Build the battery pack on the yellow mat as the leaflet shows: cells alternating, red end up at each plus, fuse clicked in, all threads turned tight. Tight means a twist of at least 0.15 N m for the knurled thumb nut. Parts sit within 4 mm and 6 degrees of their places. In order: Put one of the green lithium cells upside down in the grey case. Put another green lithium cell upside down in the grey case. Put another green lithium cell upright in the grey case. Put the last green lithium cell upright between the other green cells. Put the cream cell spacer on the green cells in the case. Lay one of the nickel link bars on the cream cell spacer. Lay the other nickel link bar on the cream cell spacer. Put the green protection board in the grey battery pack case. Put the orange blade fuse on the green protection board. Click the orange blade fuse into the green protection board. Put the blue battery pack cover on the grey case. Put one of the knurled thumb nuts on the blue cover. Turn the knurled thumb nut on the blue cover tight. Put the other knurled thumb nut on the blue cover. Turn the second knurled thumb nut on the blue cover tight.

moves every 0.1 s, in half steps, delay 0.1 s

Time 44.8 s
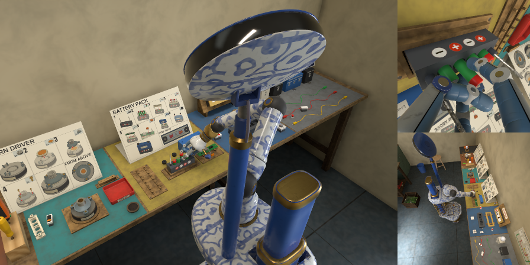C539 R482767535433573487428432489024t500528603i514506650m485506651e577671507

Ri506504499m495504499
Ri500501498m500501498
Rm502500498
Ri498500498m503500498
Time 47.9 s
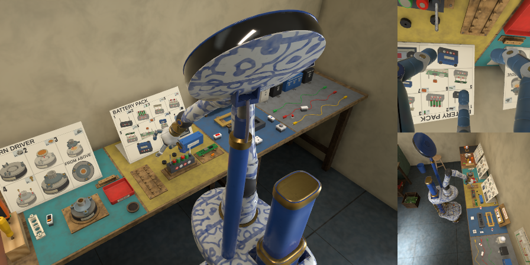C539 R455737521452583527415463464088t500447647i545526647m455526647e537632470

R436498450512490498500i505503500
R451496458513494495500
R470496474511498496500
R487496488
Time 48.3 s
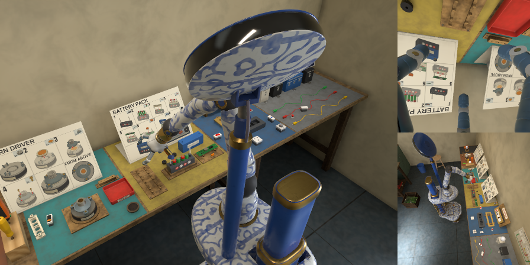C539 R442737512452582532416468456103t500440647i551530647m449529647e525631462

hold
hold
hold
B501503500
B503509500
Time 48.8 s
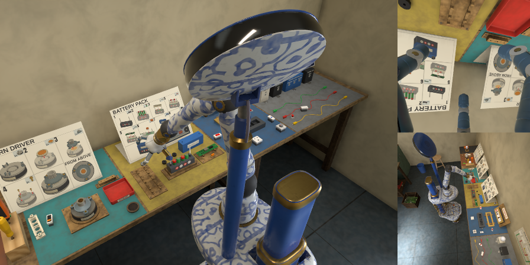C539 R441736512452581533416469455103t500440647i551530647m449529647e522631458

B506519500
B508529500
B511537501
B513544501
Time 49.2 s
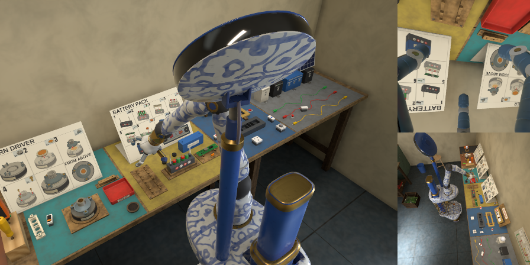C539 R432736509452581533416469455103t500440647i551530647m449529647e511631455

B515551501
R497500499 B516556501
B517559501
B518559501
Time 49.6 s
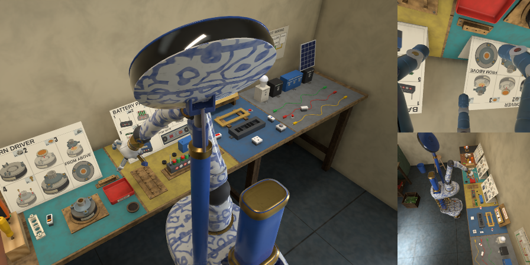C539 R409736501452581533416469455103t500440647i551530647m449529647e488631447

B518559501
B517557501
B515552501
B514547501
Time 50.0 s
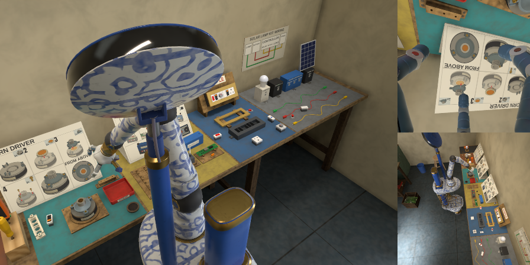C539 R384736492452581533416469455103t500440647i551530647m449529647e463631439

B512539500
B509531500
B506521501
B503511500
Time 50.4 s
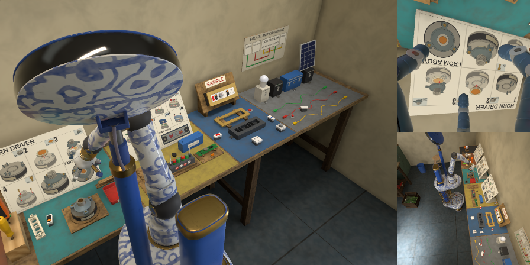C539 R368736487452581533416469455103t500440647i551530647m449529647e450631434

hold
hold
R497500499
R481502488498498494500
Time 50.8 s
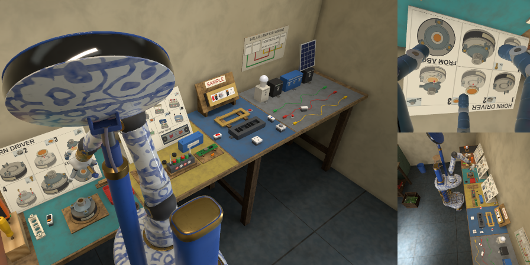C539 R367736486452581533416469455103t500440647i551530647m449529647e449631434

R461506473494494489500
R436508455493490492500
R418510440493488498500
R408508424495484510500
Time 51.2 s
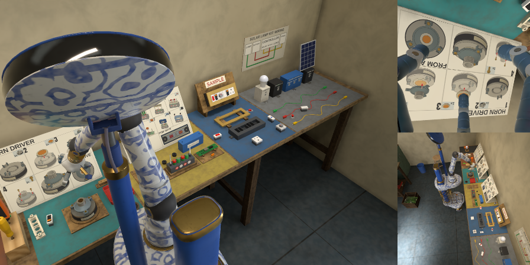C539 R357738479455585528417472451103t500440647i552530647m449529647e441633436

R407508414498482520500
R408510413494482502500
R411518415487484475500
R423534430481488452500
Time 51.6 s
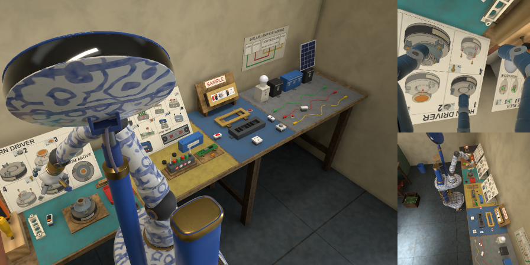C539 R336740461451585518424469443103t500440647i551530647m449530647e428639437

R438550443479490440500
R456572460481492439500
R472586476483494446500
R487576488491496469500
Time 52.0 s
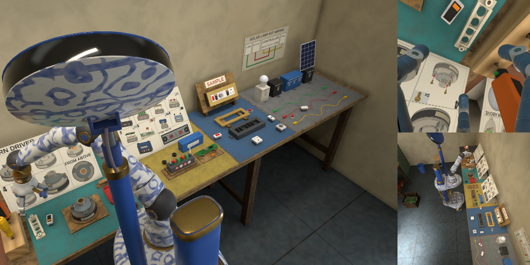C539 R325754450491600503420494441103t500440647i551530647m448530647e404662445

R497556497
R502526499500500500500
R501508502
hold
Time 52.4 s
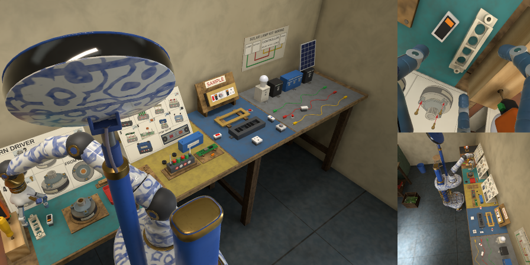C539 R325764448500600500420500440103t500440647i551530647m448530647e400668445

hold
R500498500
hold
hold
R500498500
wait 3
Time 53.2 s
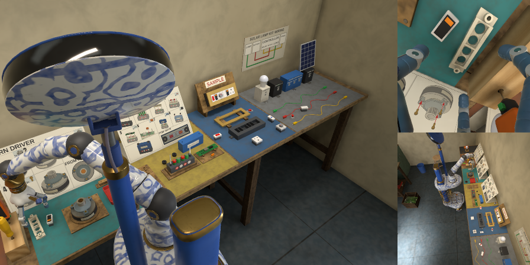C539 R325763448500600500420500440103t500440647i551530647m448530647e400668445

R494514502
R491532503
R492546501
R496552499
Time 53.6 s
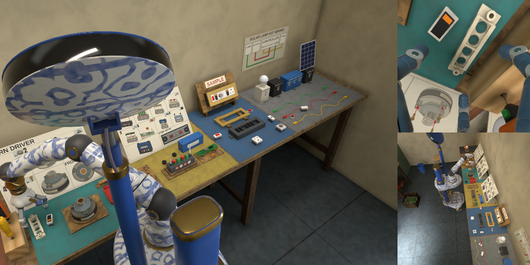C539 R323770449500600500420500440103t500440647i551530647m448530647e397672445

R498550501
R500544500
R502534499
R500524500
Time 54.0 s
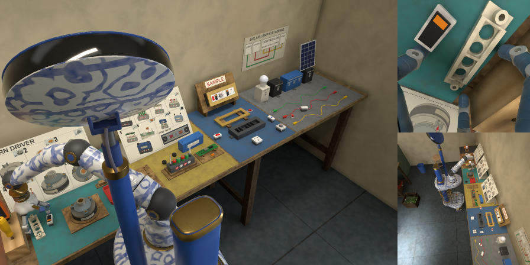C539 R323779449500600500420500439103t500440647i551530647m448530647e395677446

R500514500
hold
hold
hold
Rt500508500i496498500m504498500
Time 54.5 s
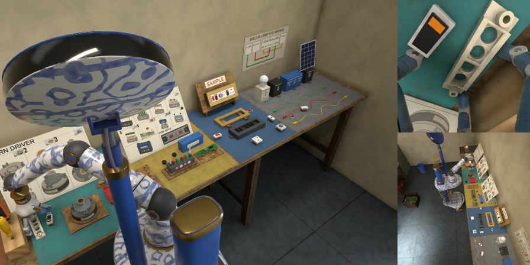C539 R323781449500600500420500439103t500440647i551530647m448530647e394678446

hold
Ri496498500m504498500
Rt500501500i496498500m504498500
Ri496498500m504498500
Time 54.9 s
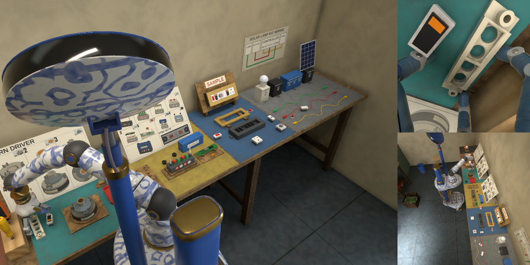C539 R323781449500600500420500439093t500448647i548528647m452528647e394678446

Ri496497500m504497500
Rt500502500i496497500m504497500
Rt500503500i496497500m504497500
Rt500505500i496497500m504498500
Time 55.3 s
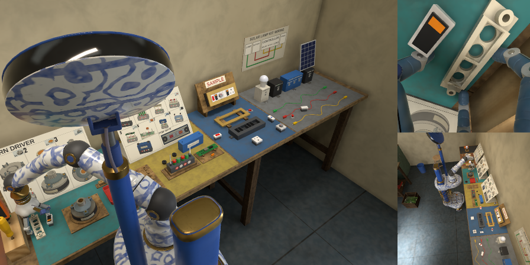C539 R323781449500600500420500439085t500448647i543525647m457525647e394678446

Rt500505500i496498500m504498500
Rt500505500i496498500m504498500
Rt500505500i496498500m504498500
Rt500505500i496497500m504498500
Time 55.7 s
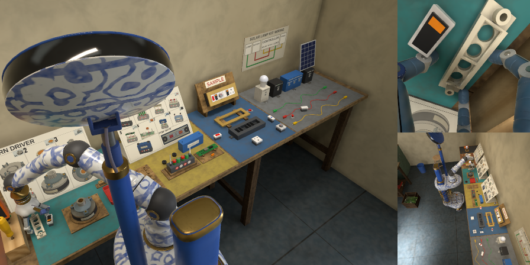C539 R323781449500600500420500439073t500455647i538522647m461522647e394678446

Rt500505500i496497500m504498500
Rt500505500i495497500m504498500
Rt500505500i495497500m504497500
Rt500505500i495497500m504497500
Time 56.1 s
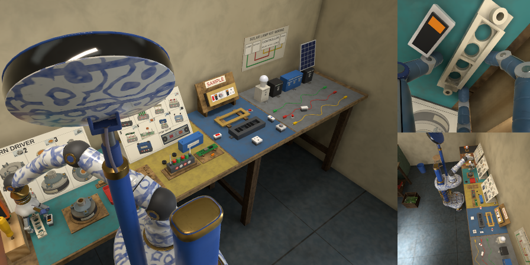C539 R323781449500600500420500439062t500461647i533519647m466520647e394678446

Rt500505500i495497500m505497500
Rt500505500i495497500m505498500
Rt500505500i495497500m505498500
Rt500505500i495497500m505498500
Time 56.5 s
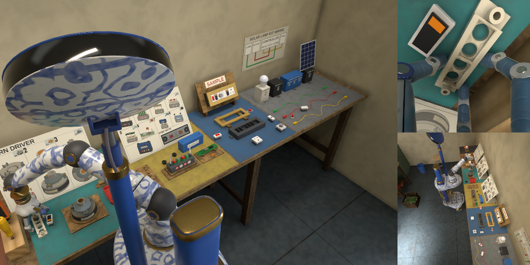C539 R323781449500600500420500439050t500466647i528516647m471517647e394678446

Rt500499500i499500500m504497500
Rt500499500m505497500
Ri501500499m505496499
Rt500502499i498498499m501499499
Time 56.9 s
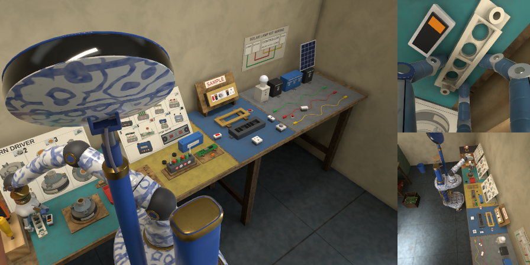C539 R323781449500600500420500439047t500465647i527516647m475515647e394678446

Rt500507498i493495498m504496498
Rt500511497i488492496m509494496
Rt500513496i486491494m513491494
Rt500513496i490492495
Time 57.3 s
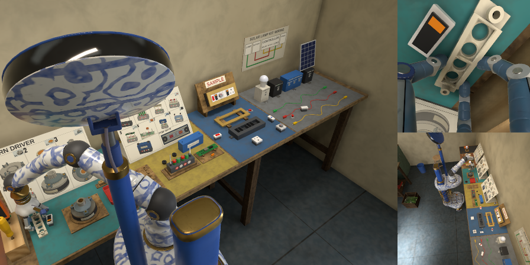C539 R323781449500600500420500439038t500467647i519514645m481514645e394678446

Rt500514495i495492497m506491497
Rt500513496i499492499m501491499
Rm499491499
Ri500490499m500490499
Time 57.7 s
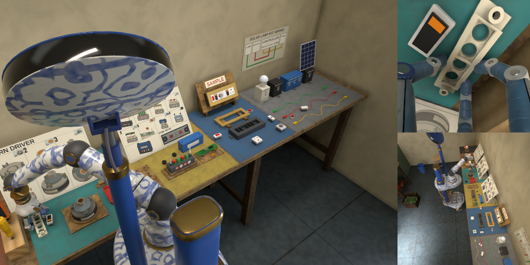C539 R323781449500600500420500439034t500467646i517514644m484513644e394678446

R501492502
R501476502
R502454499i500490498m500490498
R502432499501500504500i493493496m506494496
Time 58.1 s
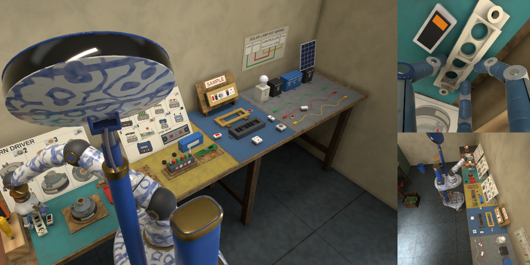C539 R323776449500600500420500440035t500466647i518513645m484512645e396675445

R505408502503502516500
R509388507507504532500
R516378516509508544500
R521378524510512554500
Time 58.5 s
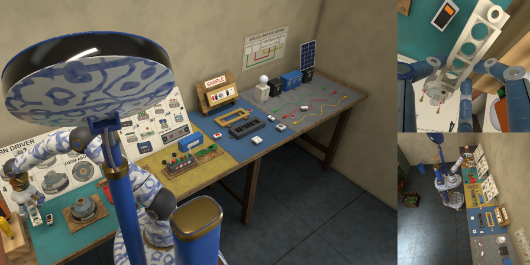C539 R324757450483598504420488441034t500466647i516513644m485513644e405661445

R529388541512516557500
R540404560512522557500
R552432575507528544500
R564462586498532526500
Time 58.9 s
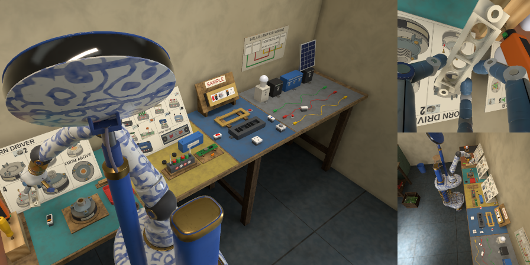C539 R330734461446582517423460450033t500466647i516513644m485513644e429639438

R580486589495534510500
R592498582494532500500
R598500576495530498500
R602502573494530496500
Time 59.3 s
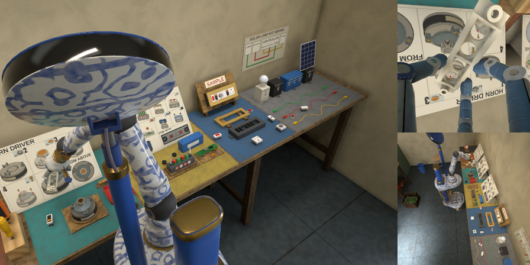C539 R351731481446579529416452473033t500466647i516513644m485513644e444632435

R603504572494532496500
R603502572497532497500
R603500572497530497500
R603500572497530497500
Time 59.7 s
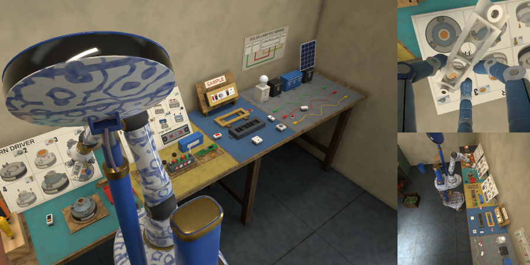C539 R373731496455581538412453495033t500466647i516513644m485513644e453630433

R603500572497530497500
R605500571497532497500
R607500571496532495500
R605500569499532496500
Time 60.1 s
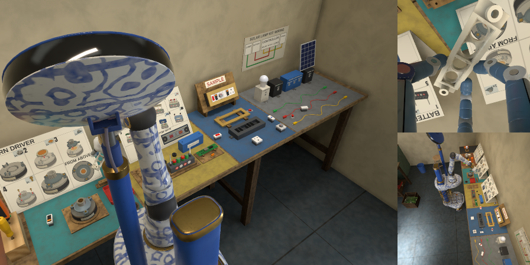C539 R393731509464582544412454514033t500466647i516513644m485513644e457629433

R605498569501532497500i495493497m503492497
R608496568502532499500
R610496568502530499500
R608498566499530498500
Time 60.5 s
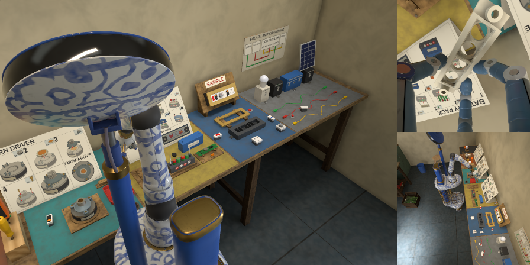C539 R420731526477582552418455536034t500466647i516513644m485513644e461629434

R607504564485532494500
R606516562464530489500m504493497
R607526552449530486500
R608532530438530488500
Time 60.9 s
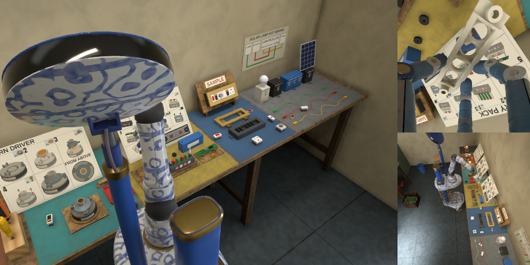C539 R443734537493594534427471562034t500466647i516513644m485513643e462633447

R604532508444530490500
R601530499454530495500
R579532496470524498500
R539538497487512498500
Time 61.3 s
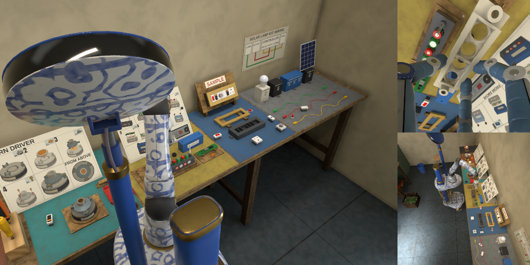C539 R463740537499600503440497580034t500466647i516513644m485513643e464639461

R509534497
hold
hold
hold
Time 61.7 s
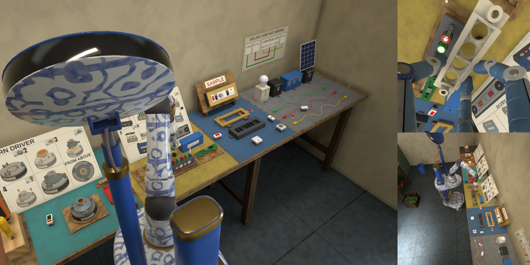C539 R465745536500600500443500582034t500466647i516513644m485513643e465642465

R520498504497500499500
R544496504495500498500
R559494505493498498500
R563492505493498498500
